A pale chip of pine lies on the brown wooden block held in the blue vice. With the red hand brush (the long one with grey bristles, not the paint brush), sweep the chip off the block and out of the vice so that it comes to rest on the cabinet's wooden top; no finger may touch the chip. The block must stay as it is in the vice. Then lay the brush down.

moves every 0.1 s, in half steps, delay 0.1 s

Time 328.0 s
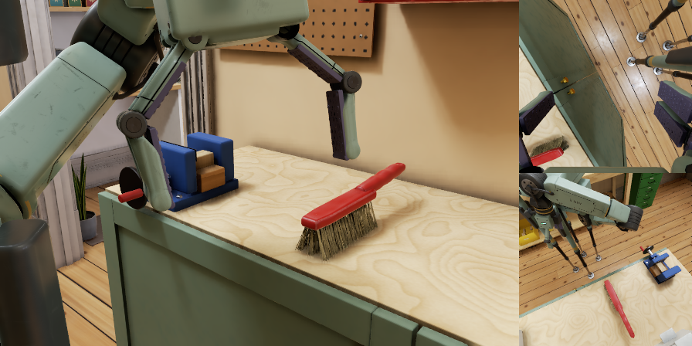C519 R500527325516598488407511464120e457511404

hold
R503504511499496499500
R510508531497488500495
R517514550494478500500
R522518563491470498495
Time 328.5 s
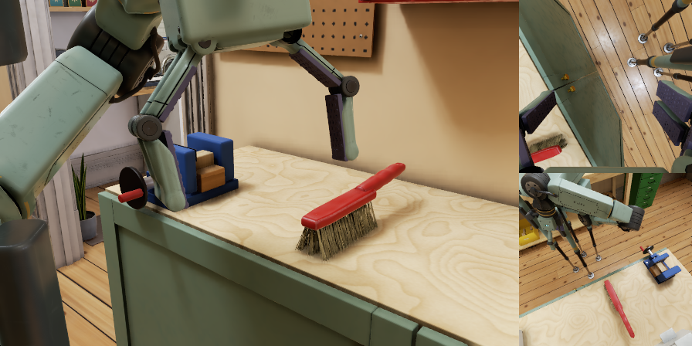C519 R502529329517598487409511459115e455512406

R525520568491464495500
R523516567491464495497
R522514563493464496500
R520514561491462495497e457528518
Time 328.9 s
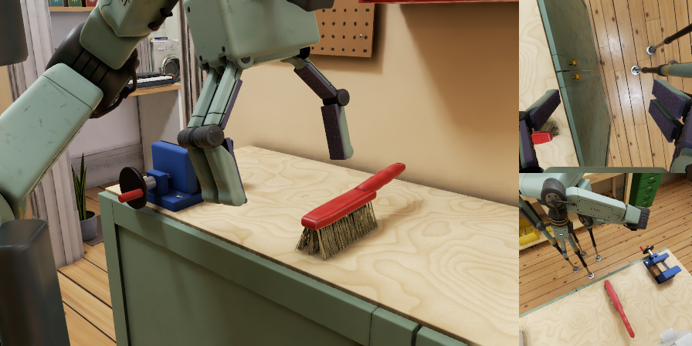C519 R507532343523596486423509437110e445519411

R520514558493462493500
R521514557493464493500
R520512556494464492500
R518512554494462492495
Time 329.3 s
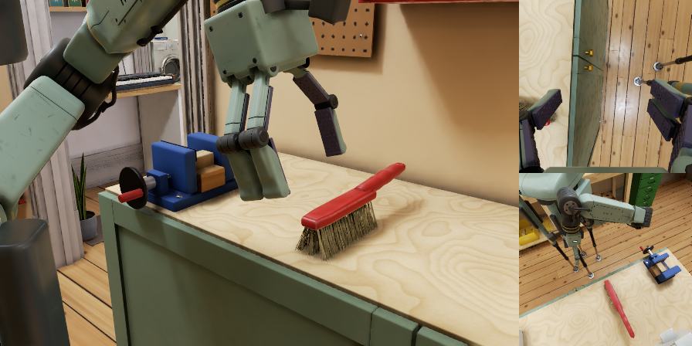C519 R511535355530594487442508419107e436524415

R517510553494462492500
R517510553494462492495
R518512554495462490500
R518512551497464492500
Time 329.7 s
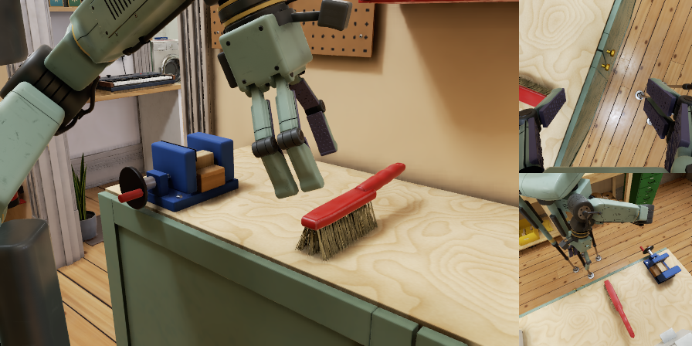C519 R514538366539592493468506406099e427526416

R518512551497462492500e475508501
R518510551497462489495
R517512553497462489500
R517512553498464490496
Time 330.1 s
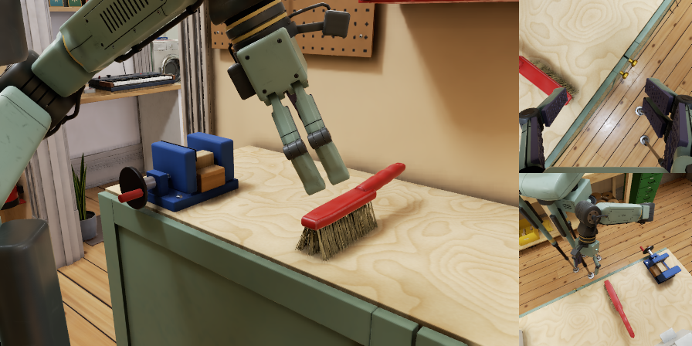C519 R518540376545589500491505401096e421528416

R517512553501464490500
R517514553501462490497
R518514554501462490500
R518514554502464489497
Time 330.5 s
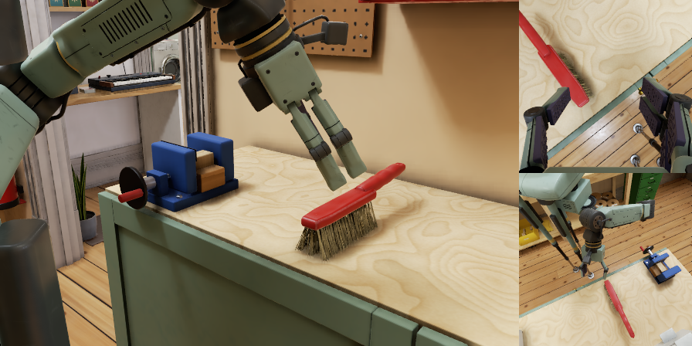C519 R522543389550586514522503402089e417527415

R520516556502462489500e496498499
R520518556502462489500
R521522560504462490500
R522524563504462490500
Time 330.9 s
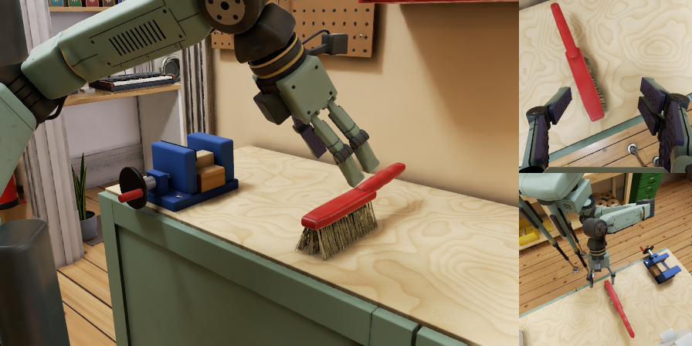C519 R525546399551582527544502410086e416526415

R524526563504464490500
R526532564505464491497
R523534558507470493500
R519530544505476494500
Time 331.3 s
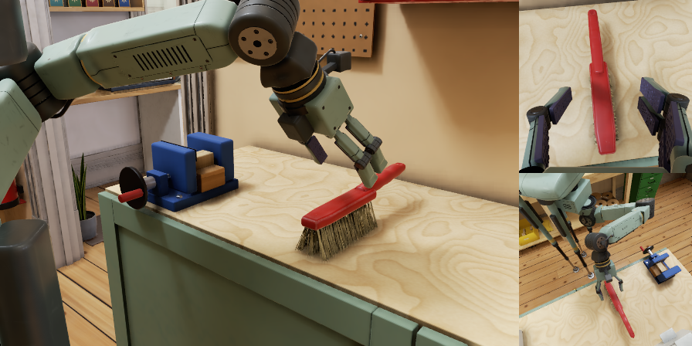C519 R531553414546577544569501427084e418524414

R513522531503484494500
hold
hold
hold
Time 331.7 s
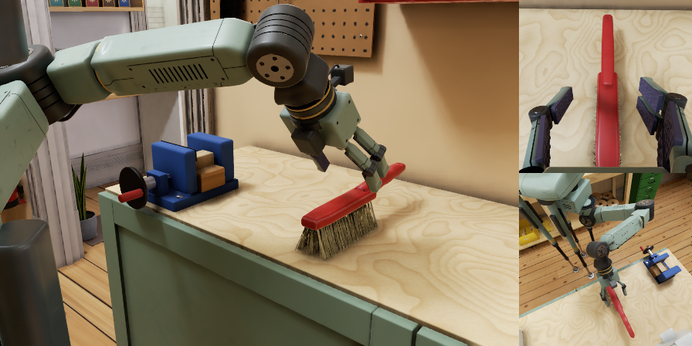C519 R533556419544575549575500434083e421525415

R503502500501500501491
R509520508
R516538515499500501478
R524554521
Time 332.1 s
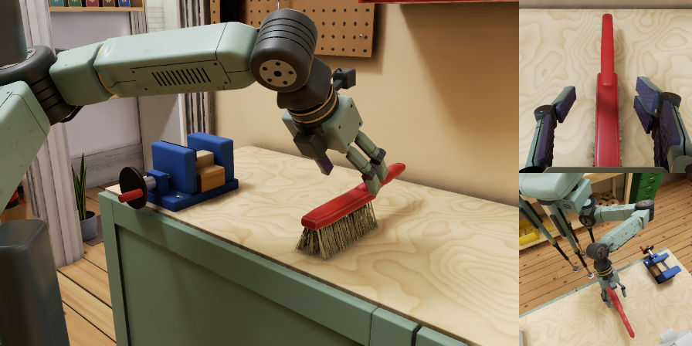C519 R534558419543575550575500434076e422525415

R528558523
R524552519
R516538515
R509518508
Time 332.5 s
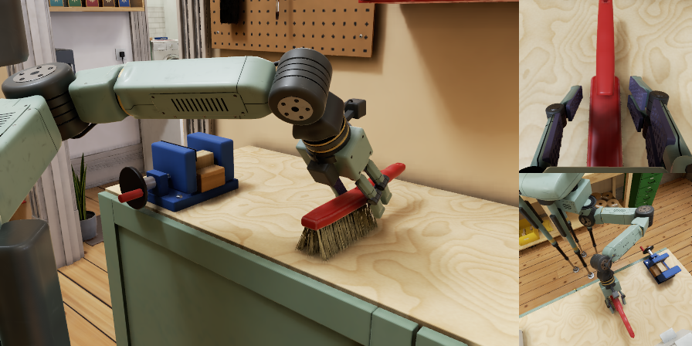C519 R539570424543576549575500434060e426531417

hold
hold
R499500499501500501464
hold
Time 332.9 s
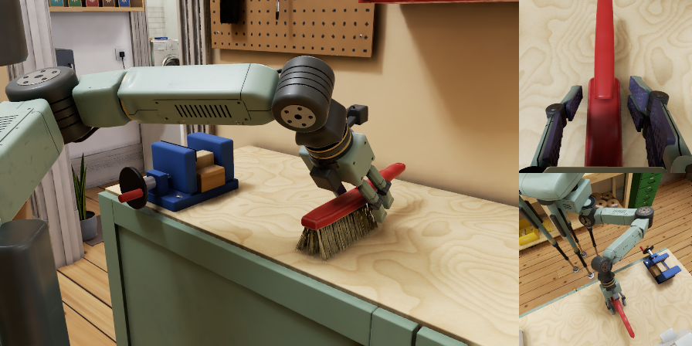C519 R540571425543576549575500434060e426532417

R500500500500500500500
hold
hold
hold
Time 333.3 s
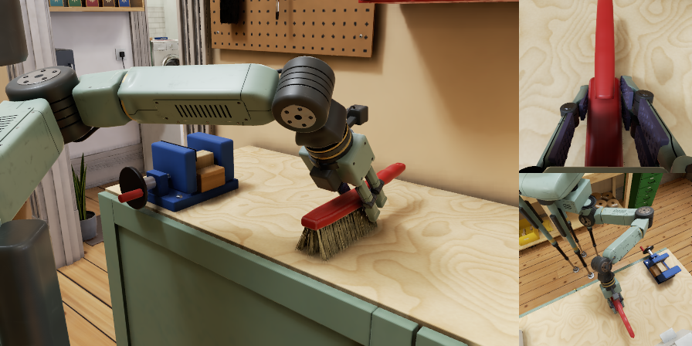C519 R540571425543576549575501434035e426532417

hold
hold
hold
hold
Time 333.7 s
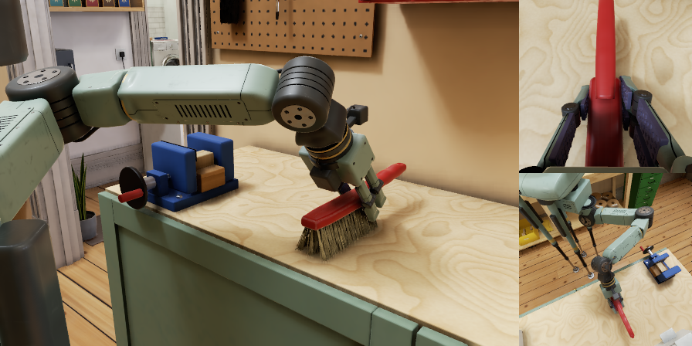C519 R540571425543576549575501434035e426532417

R496480502501504499500
R490460505503510497500
R479438511504518496500
R471426514505528494500
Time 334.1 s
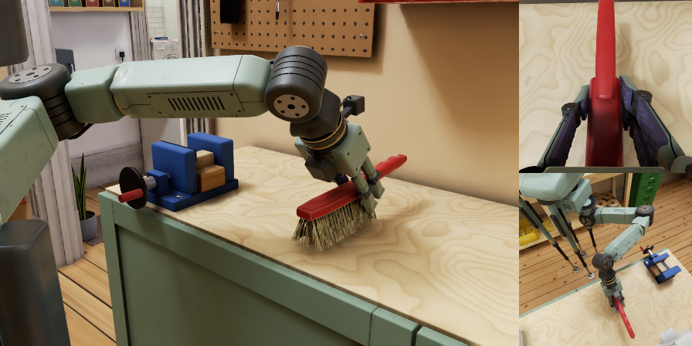C519 R538566425546575548572500431035e424531417

R464424519505534494500e425514494
R460430520505538491500
R457440523505538491500
R456446525507538490500
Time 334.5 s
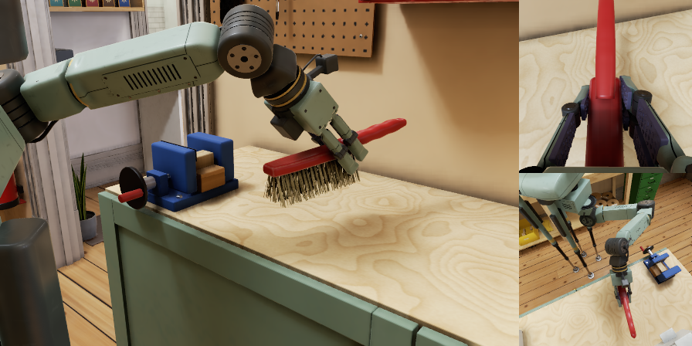C519 R531552429561570538553500415035e410533415

R457452523504536490500
R456456522504536490500
R456458522504538490500
R456460522504538490500
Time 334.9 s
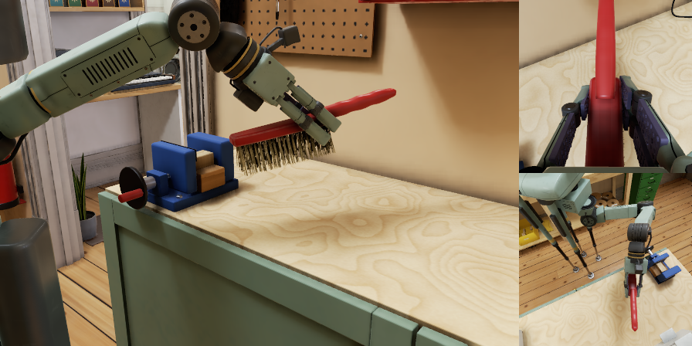C519 R521542434574564522529500404035e397542413

R454464523502538489500
R453466522501538490500
R452468524501538490500
R453470522501536490500
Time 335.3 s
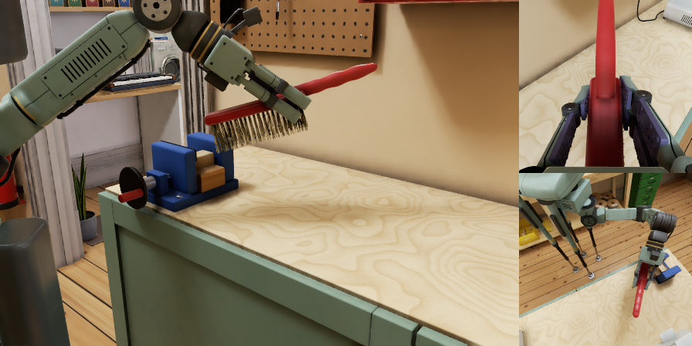C519 R513535438581558504505500400035e393552412

R452472524498536490500
R447474525498538490500
R446476527498538490500
R445478528497538492500
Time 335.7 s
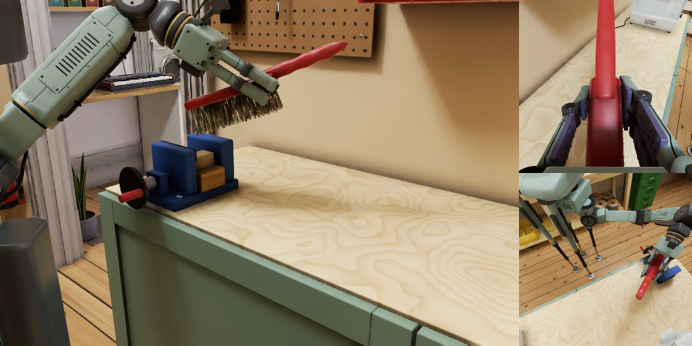C519 R501529444584550478475500403035e396556413

R439480531497538492500
R436484531495538490500
R434494534495536493500
R431504537494534495500
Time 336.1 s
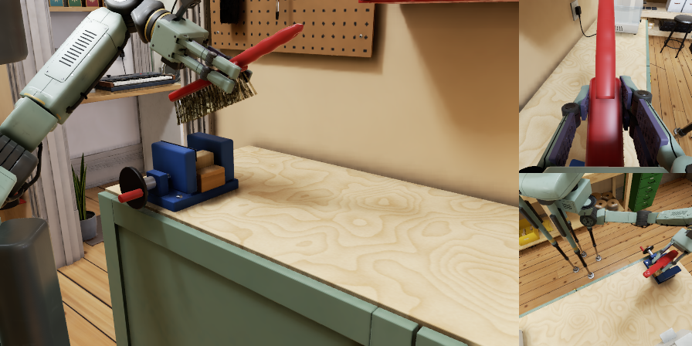C519 R490525450579544458453501412035e402554416

R443516530496530496500e529460504
R460526520497522497500e513464501
R479520511500512500500e506476500
Re501490499
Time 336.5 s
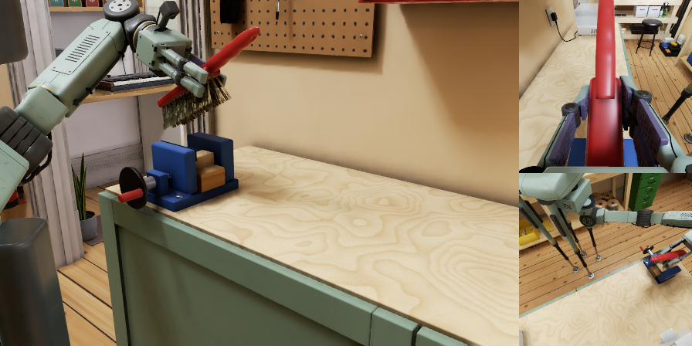C519 R478528456571538440435500424035e408547417

hold
hold
R501522499500500503500
R504546498
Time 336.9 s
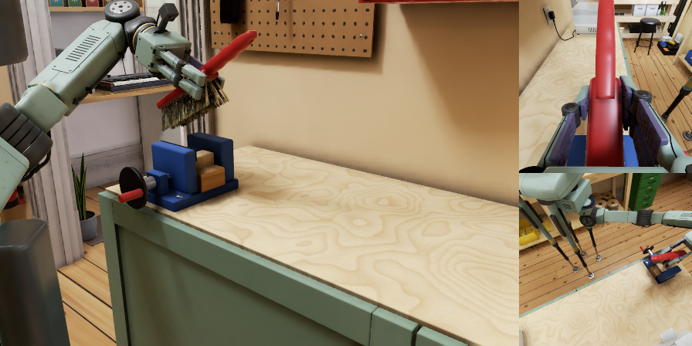C519 R477529456569539439434500425035e408546417

R508556494
R514550488
R520534481501500501500
R527518476
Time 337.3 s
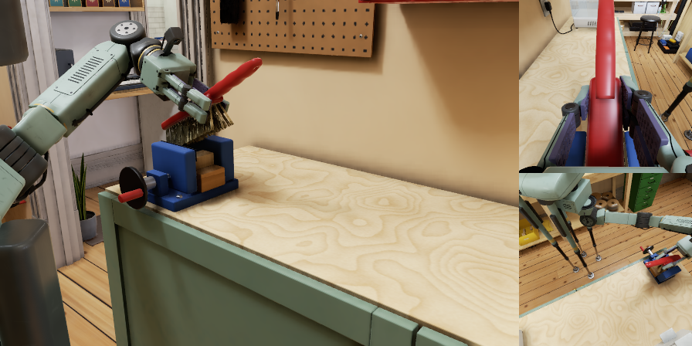C519 R479539455569539439434500425035e405554416

R530506473
R530502473
R530500473
R531500472
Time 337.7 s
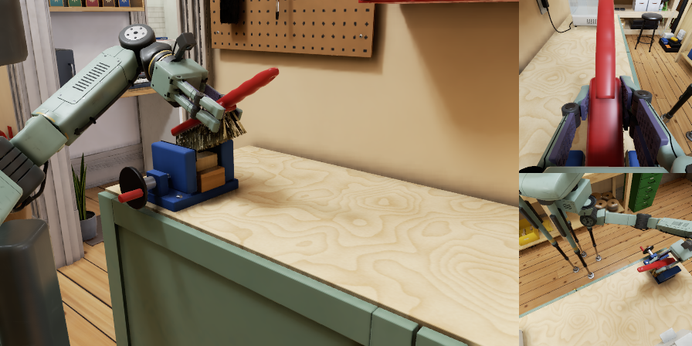C519 R485542449569540440434500425035e404558416

R531500474
R531500474
R531500472
R531500472
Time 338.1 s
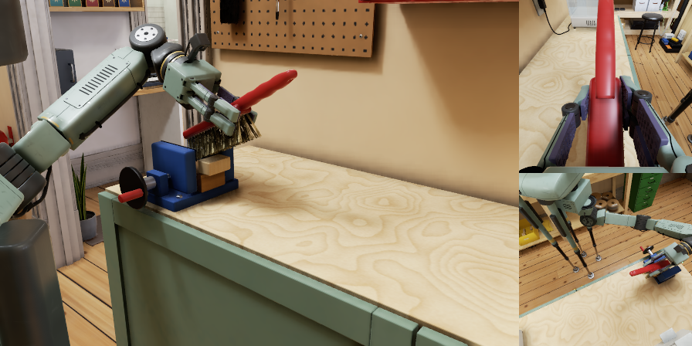C519 R491542444569540440434500425035e404560416

R531500472
R527498476
R518498484
hold
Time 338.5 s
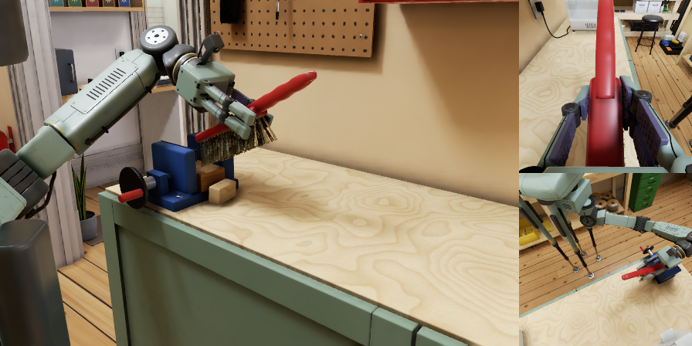C519 R497542438569540439434500425035e405563416

hold
hold
R508476494501498501500
R519454488501492501500
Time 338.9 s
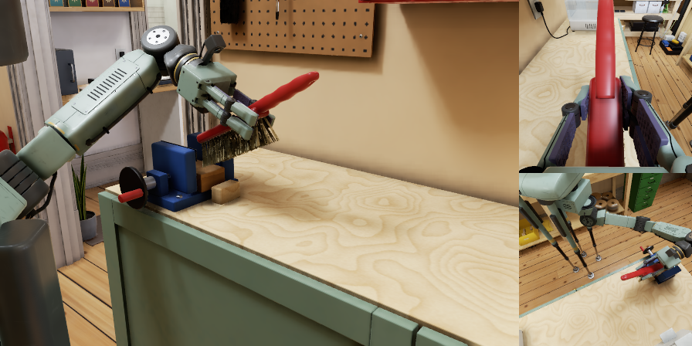C519 R498542438569540439434500425035e405563416

R532444480503482506500
R537448480505470507500
R546460479506464508500
R549476479506462508500e466466490
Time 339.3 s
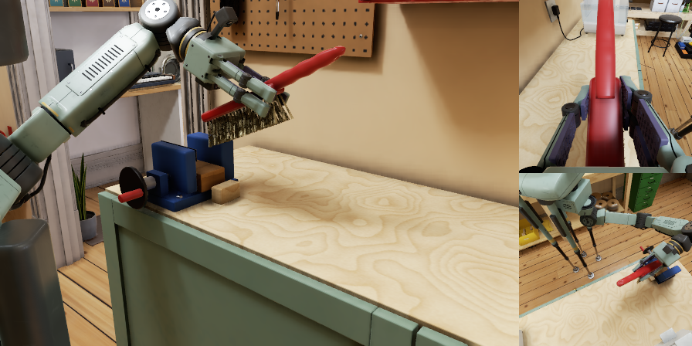C519 R505531434576544452446499416035e403557416

R550494483505462510500
R546506485505464510500
R545516486505464510500
R540522488503464508500
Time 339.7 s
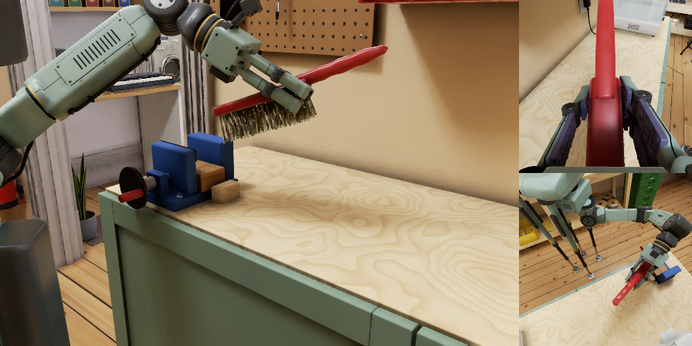C519 R516530430582551474470500404035e398550414

R538526491502462510500
R535528491501462511500
R534532493501462511500
R529534494501464511500
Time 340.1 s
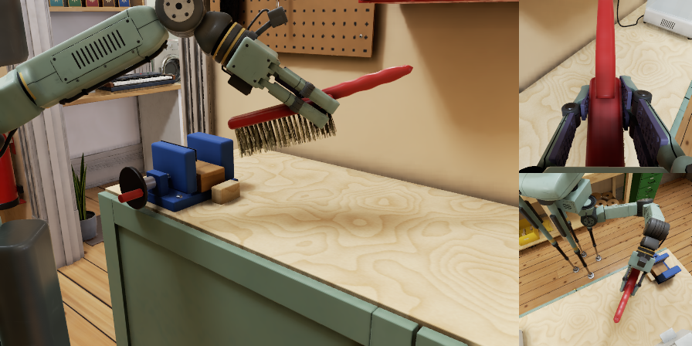C519 R524536428582557497497499400035e394541412

R528534496501462511500
R527536494499462510500
R525538493499462510500
R522540496498462511500e538444494
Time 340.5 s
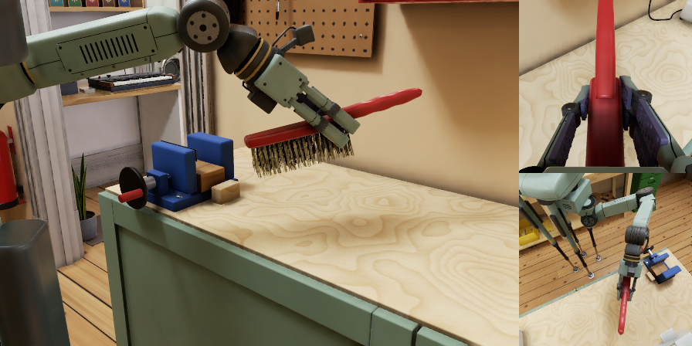C519 R530543427576563518523500403035e395526409

R522542496496462513500e548468506
R524544495495464512500e559488515
R522544496495464509500e562498518
R521546495495462509500e568508521
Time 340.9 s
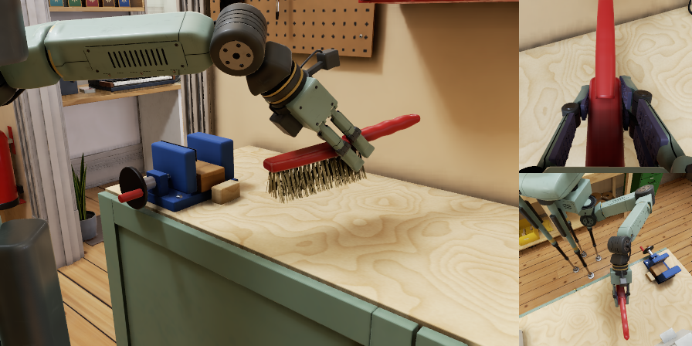C519 R535552426564569535548500412035e404519409

R520552496495462509500e570516521
R518556495495464509500e572528522
R514554496493470507500e563536520
R511550497495476506500e550526513
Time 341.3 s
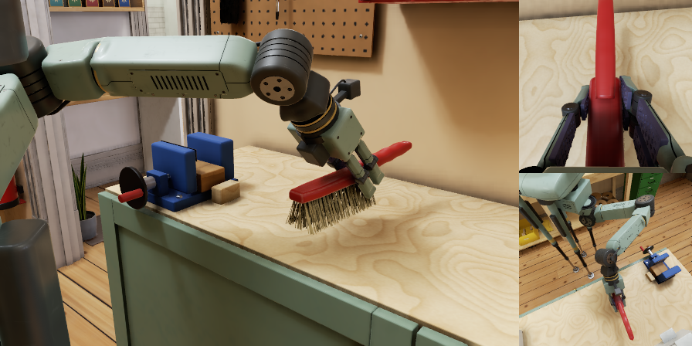C519 R538562425551573546567500426035e418522414

R504542498497484503500
R503530497
R499514499
hold
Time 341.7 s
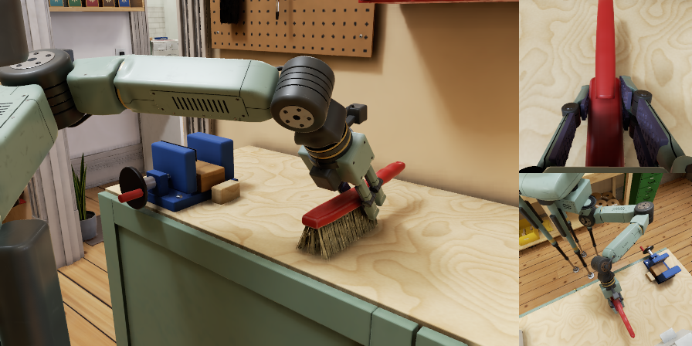C519 R540571425543575550576500435035e425526416

R499498499499500501500
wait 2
R500500500500500500517
hold
R500500500
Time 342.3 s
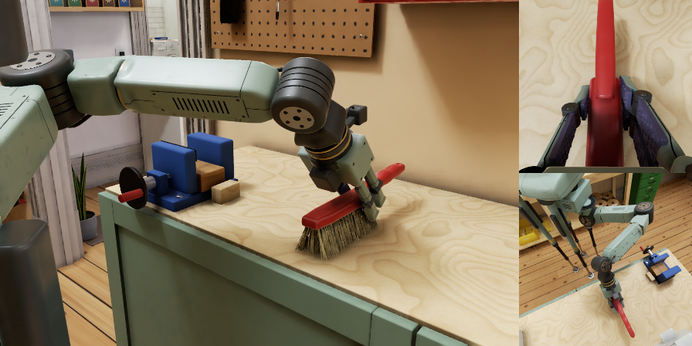C519 R540571425543575550576500435035e425526416

hold
hold
hold
hold
hold
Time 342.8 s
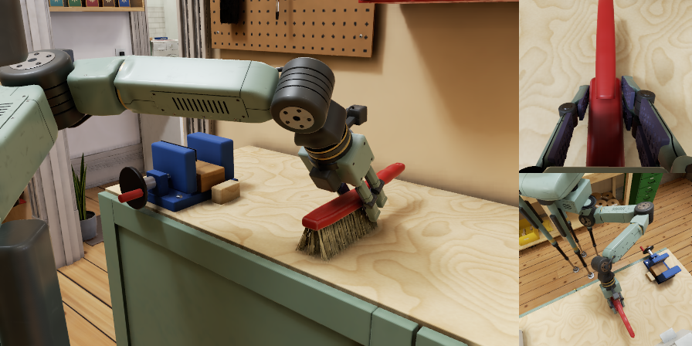C519 R540571425543575550576500435044e425526416

hold
hold
R499498499500500500517
R494484495
R489464488500500500534
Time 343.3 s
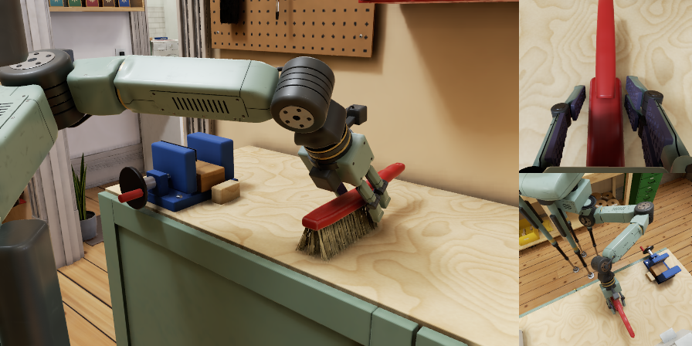C519 R539571425543575550576500435054e425526416

R482440478
R476426473500500500539
R473416470e490492496
R474416469500500500539e493498499
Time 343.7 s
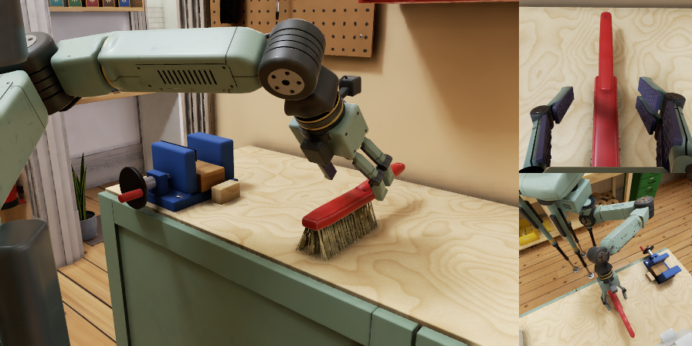C519 R535558420543575550576500435086e423521414

R477432474e496490496
R484448482
R492472490
R497490497
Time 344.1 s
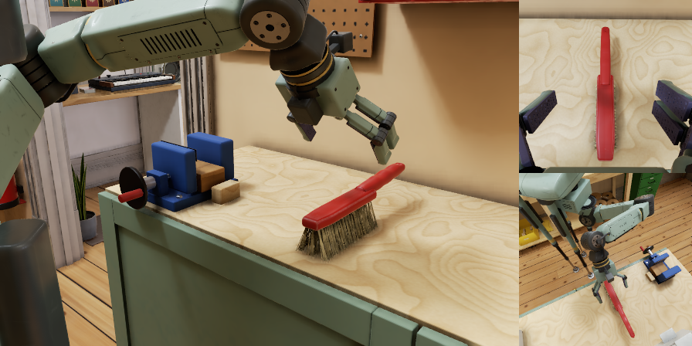C519 R531545415543575550576500434120e421519413

hold
hold
hold
hold
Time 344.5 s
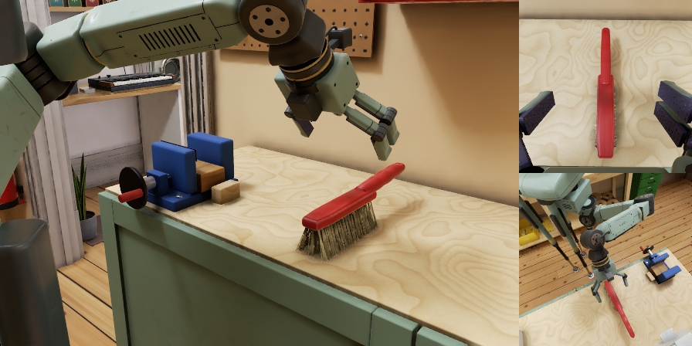C519 R531544415543575550576500435120e421518412

hold
hold
hold
hold
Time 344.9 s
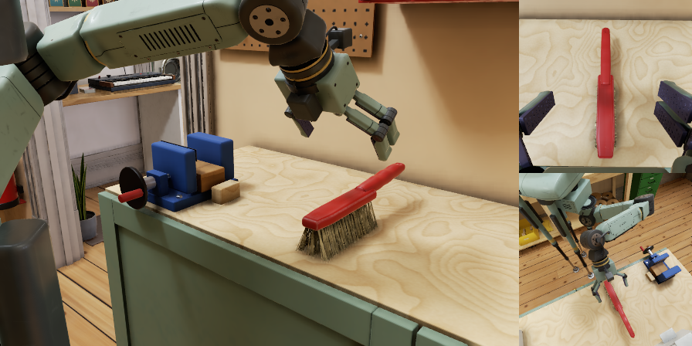C519 R531544415543575550576500435120e421518412

done
